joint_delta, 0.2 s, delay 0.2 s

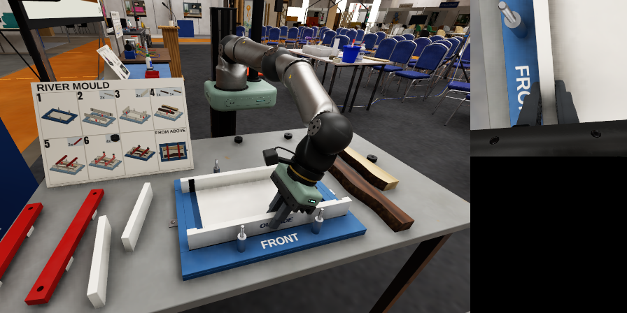R joints -11 87 -57 29 36 74 82, 772 -100 54, -1 -39 -92, -100 0 1, 15. Torso joints 583. Base. Camera 1079 -287 437, -81 25 -53, 28 96 3

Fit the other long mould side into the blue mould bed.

R504509502491500497506485 B500500500
